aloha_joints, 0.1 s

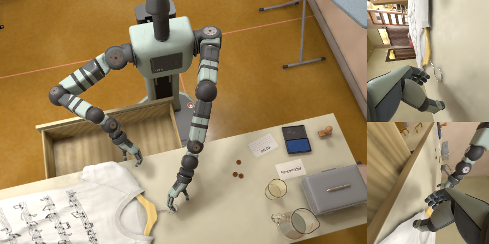R joints 54 71 135 127 57 19 -120, 490 -243 1027, 49 -21 -84, 47 88 5, 47, tips 12 9 105, 18 69 106, 3 69 105, -11 70 102. L joints 106 -17 16 47 -6 -5 -69, 715 -77 1000, 63 14 -77, -27 96 -5, 61, tips 13 -3 104, 17 -76 105, 4 -76 105, -10 -76 102. Torso joints 787. Camera 971 -136 2513, -38 10 -92, 23 97 1
[1.843, -0.296, 0.275, 0.827, -0.096, -0.091, -1.198, 0.75, 0.013, -0.003, 0.104, 0.017, -0.076, 0.105, 0.004, -0.076, 0.105, -0.010, -0.076, 0.102, 0.948, 1.244, 2.362, 2.217, 0.997, 0.335, -2.103, 0.59, 0.012, 0.009, 0.105, 0.018, 0.069, 0.106, 0.003, 0.069, 0.105, -0.011, 0.070, 0.102, 0.787]

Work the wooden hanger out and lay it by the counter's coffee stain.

[1.849, -0.294, 0.276, 0.836, -0.097, -0.087, -1.197, 0.75, 0.012, -0.002, 0.104, 0.017, -0.075, 0.105, 0.004, -0.076, 0.105, -0.010, -0.077, 0.102, 0.947, 1.245, 2.363, 2.218, 0.996, 0.334, -2.102, 0.59, 0.012, 0.010, 0.105, 0.018, 0.069, 0.105, 0.003, 0.069, 0.105, -0.011, 0.069, 0.102, 0.787]
